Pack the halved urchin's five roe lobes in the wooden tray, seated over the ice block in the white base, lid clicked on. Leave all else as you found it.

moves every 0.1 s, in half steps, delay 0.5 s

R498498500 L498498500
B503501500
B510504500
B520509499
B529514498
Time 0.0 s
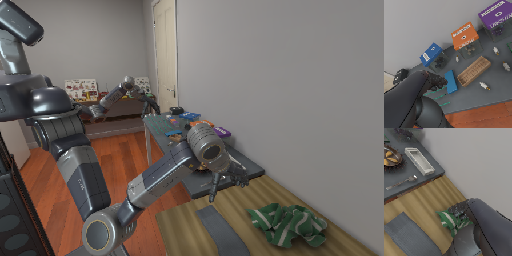C522 R528594358500600500574500568096t515488623i521606624m504606625r487607622l472604602e455591322 L436584516500600500426500432096t515512623i521394624m504394625r487393622l472396602e354580504

B538517498
L498504506 B544520498
B549522498
B552523498
B554524498
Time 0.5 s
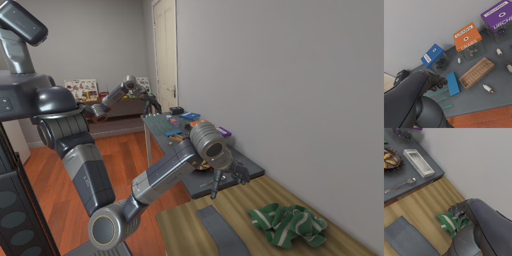C522 R532593365500600500574500567096t515488623i521606624m504606625r487607622l472604602e458591330 L439584523500600500426500432096t515512623i521394624m504394625r487393622l472396602e358580512

B554524498
B552523498
B547521498
B542519498
B535515498
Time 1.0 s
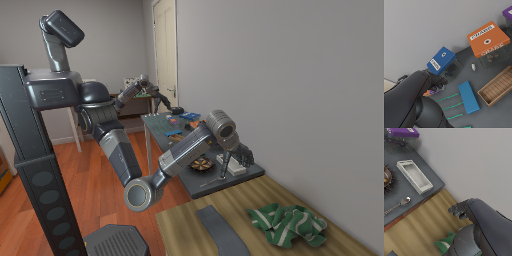C522 R544594392500600500574500567096t515488623i521606624m504606625r487607622l472604602e470591357 L453584550500600500426500433096t515512623i521394624m504394625r487393622l472396602e371580539

B526512499
B517508499
B508503500
hold
hold
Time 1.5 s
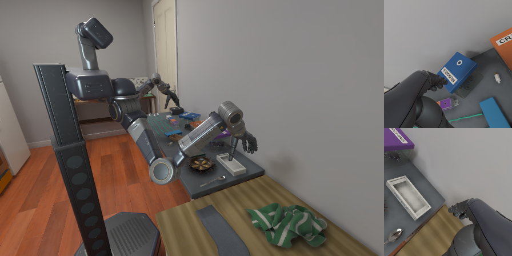C522 R555593416500600500575500566096t515488623i521606624m504606625r487607622l472604602e481591381 L465584576500600500425500434096t515512623i521394624m504394625r487393622l472396602e383580565

hold
hold
hold
hold
hold
